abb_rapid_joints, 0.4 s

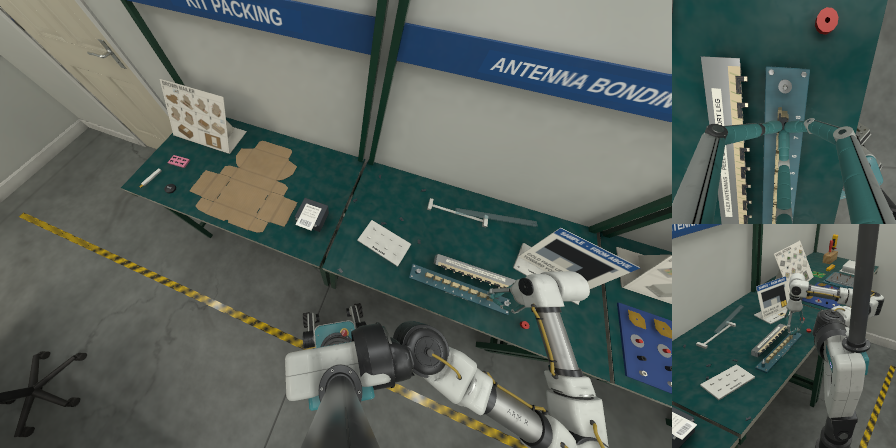R joints 103 137 -93 129 87 -94 -131, 132 -640 53, 0 0 -100, -54 84 -1, 3, tips 0 -10 198, 6 4 199, -5 3 199. Torso joints 267. Base. Camera 127 -20 969, 41 -6 -91, -16 -99 -1
MoveAbsJ [102.9,137.4,-93.1,129.3,86.6,-93.8,-131.1], vmax, fine, tool0;
g_MoveTo 2.7;
Set_thumb [0.0,-9.7,198.5];
Set_index [6.1,4.1,199.2];
Set_middle [-5.3,3.1,199.0];
Set_torso [266.9];
Set_base [0.0,0.0,0.0];

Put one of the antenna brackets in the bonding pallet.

MoveAbsJ [102.7,136.9,-93.9,128.8,86.7,-93.5,-131.0], vmax, fine, tool0;
g_MoveTo 0.0;
Set_thumb [0.0,-8.8,198.2];
Set_index [4.6,3.1,198.1];
Set_middle [-4.0,2.4,198.1];
